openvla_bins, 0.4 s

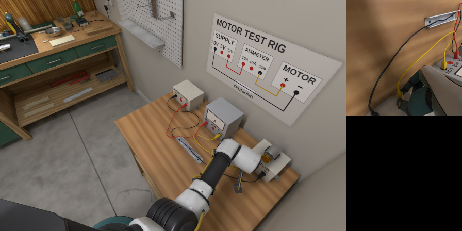R 322 218 746, 75 35 56, -57 -6 82, 2, tips 15 34 124, 16 57 126, 7 44 65, -10 42 58, -22 41 53. Base. Camera 767, -3 -65 -76

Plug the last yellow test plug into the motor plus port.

128 128 128 128 128 128 0 128 132 127 129 123 126 128 128 127 128 129 127 128 128 127 128 128 128
